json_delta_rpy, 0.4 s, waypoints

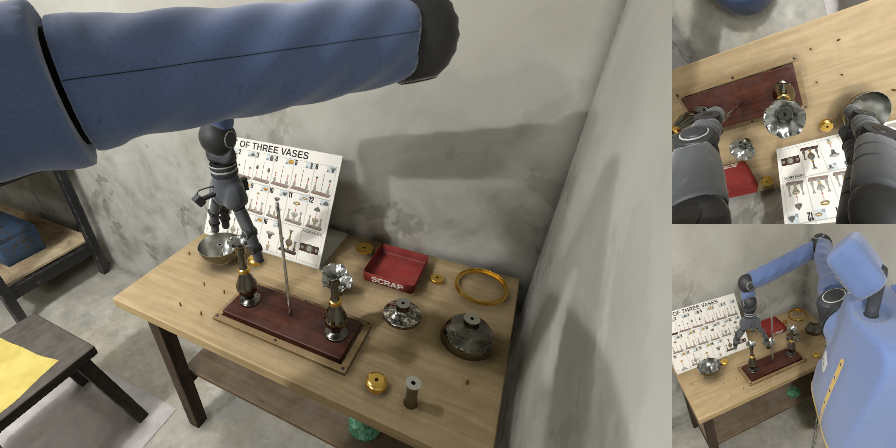R 394 -642 956, 1 0 -100, 100 10 1, 152, tips 0 -91 177, 15 90 179, -15 90 179. Base. Camera -375 -378 1493, 67 -50 -54, -61 -79 -2

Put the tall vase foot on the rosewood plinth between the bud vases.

{"arm": {"position": {"x": -4.8, "y": -39.2, "z": 25.6}, "rotation": {"roll": -0.3, "pitch": 0.0, "yaw": 0.0}, "grip": 0.83, "thumb": {"thumb_x": 0.0, "thumb_y": 16.3, "thumb_z": -0.6}, "index": {"index_x": 0.0, "index_y": -18.6, "index_z": -0.6}, "middle": {"middle_x": 0.0, "middle_y": -18.5, "middle_z": -0.4}}, "base": {"forward": 0.1, "left": 0.1, "turn_left": 0.0}}
